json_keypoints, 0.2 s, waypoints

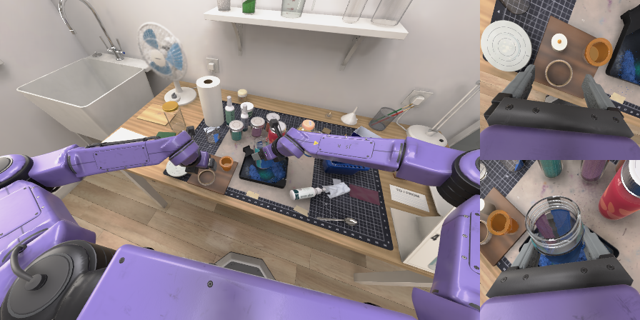R 560 8 88, 41 42 -81, 70 -72 -2, 73. L 435 228 102, 37 3 -93, 8 -100 0, 88. Base. Head 12 53. Camera 123 15 609, 59 12 -80, 20 -98 0
{"right": {"points": [511.0, -43.3, 185.2, 527.2, 40.9, 89.2, 592.2, -25.8, 86.9]}, "left": {"points": [390.6, 224.5, 213.6, 439.8, 174.6, 102.2, 431.1, 282.4, 102.6]}, "base": [0.0, 0.0, 0.000], "head": [0.204, 0.930]}

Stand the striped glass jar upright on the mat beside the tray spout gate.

{"right": {"points": [500.2, -58.6, 176.4, 524.9, 34.5, 93.6, 587.0, -21.3, 91.5]}, "left": {"points": [390.4, 224.4, 213.7, 439.7, 174.6, 102.2, 430.9, 282.4, 102.7]}}
